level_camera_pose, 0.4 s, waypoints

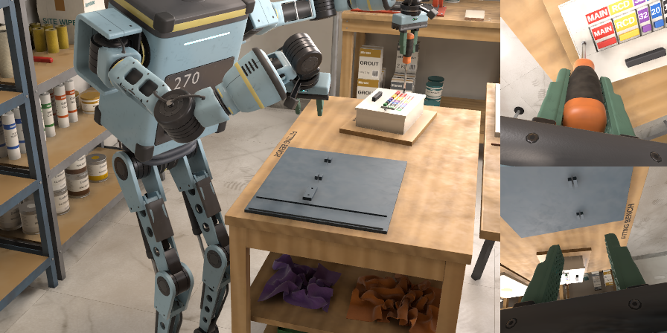R 142 577 1557, 14 83 54, -97 0 25, 44. L 517 593 2162, 1 100 0, -89 1 -46, 29. Base. Camera 1678, 0 43 90, 100 1 0
R535644639514583554403500525044 L629648790501600500411501454029 B500500500

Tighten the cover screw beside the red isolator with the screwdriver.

R536644639 L630649790500600499408501540000
